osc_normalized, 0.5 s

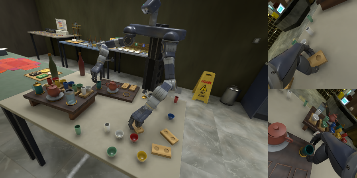R 490 -174 100, 1 1 -100, 97 26 1, 48, tips 15 15 124, 24 78 126, 6 79 125, -10 40 65, -22 40 58. L 600 329 21, 1 -1 -100, -93 38 -2, 45, tips 15 -15 124, 24 -75 125, 7 -75 125, -10 -42 56, -22 -41 51. Base. Camera 1042 604 560, -70 -51 -49, -62 78 9

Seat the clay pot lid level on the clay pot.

[-0.240, 0.542, 0.337, -0.056, -0.285, 0.000, 0.00, 0.000, 0.000, 0.000, 0.000, 0.000, 0.000, 0.000, 0.000, 0.000, 0.000, 0.000, 0.008, 0.005, -0.007, 0.010, 0.000, 0.000, 0.000, 0.000, 0.000, 0.000, 0.36, 0.000, 0.000, 0.000, 0.000, 0.000, 0.000, 0.000, 0.000, 0.000, 0.000, 0.000, 0.000, 0.000, 0.000, 0.000, 0.000, 0.000, 0.000]
